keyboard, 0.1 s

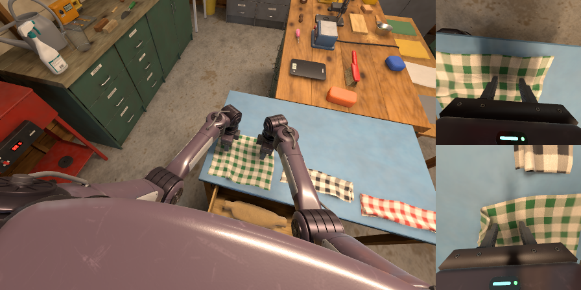R 209 722 394, 0 100 0, -27 0 -96, 46. L 48 723 438, 0 100 0, 27 0 96, 46. Base. Camera 1618, 0 86 51, 100 0 0

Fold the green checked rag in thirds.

R> f1 L> f1
